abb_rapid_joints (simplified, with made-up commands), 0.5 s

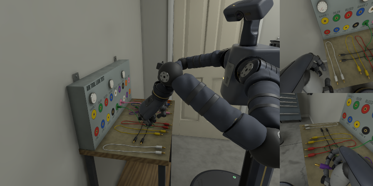R joints 75 36 -89 106 87 -45 26, 448 19 908, -37 25 -89, 66 75 -6, 0, tips 17 35 106, 21 57 107, 6 43 66, -10 40 59, -21 40 53. L joints 27 69 -3 113 82 -95 46, 451 361 1040, -22 -39 -89, -94 -17 31, 11, tips 17 -28 106, 18 -65 108, 7 -43 75, -10 -40 66, -22 -39 60. Torso joints 683. Base. Camera 369 932 1369, 22 -91 -35, -98 -22 -5
T_ROB_R: MoveAbsJ [74.6,36.0,-89.1,105.7,86.6,-45.1,26.2], v10, fine, tool0;
T_ROB_R: g_MoveTo 0.1;
T_ROB_R: Set_thumb [17.3,35.3,105.7];
T_ROB_R: Set_index [21.0,57.2,107.4];
T_ROB_R: Set_middle [6.5,43.5,66.1];
T_ROB_R: Set_ring [-9.6,39.7,59.0];
T_ROB_R: Set_little [-21.1,39.6,53.4];
T_ROB_L: MoveAbsJ [27.3,68.7,-2.7,112.8,82.0,-94.9,46.3], v10, fine, tool0;
T_ROB_L: g_MoveTo 10.8;
T_ROB_L: Set_thumb [17.5,-28.5,106.4];
T_ROB_L: Set_index [17.5,-65.4,107.7];
T_ROB_L: Set_middle [6.7,-43.2,74.9];
T_ROB_L: Set_ring [-10.0,-40.1,66.4];
T_ROB_L: Set_little [-21.5,-39.1,59.6];
Set_torso [683.0];
Set_base [0.0,0.0,0.0];

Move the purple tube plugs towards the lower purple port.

T_ROB_R: MoveAbsJ [78.9,41.6,-86.7,112.4,65.2,-56.5,78.2], v200, fine, tool0;
T_ROB_R: g_MoveTo 0.0;
T_ROB_R: Set_thumb [22.0,59.2,89.6];
T_ROB_R: Set_index [24.2,34.9,91.0];
T_ROB_R: Set_middle [6.5,44.5,63.2];
T_ROB_R: Set_ring [-10.6,41.4,56.4];
T_ROB_R: Set_little [-21.4,41.3,51.2];
T_ROB_L: g_MoveTo 11.1;
T_ROB_L: Set_thumb [17.4,-27.6,106.8];
T_ROB_L: Set_index [17.1,-66.0,107.4];
T_ROB_L: Set_ring [-10.0,-40.2,66.9];
T_ROB_L: Set_little [-21.3,-39.1,59.4];
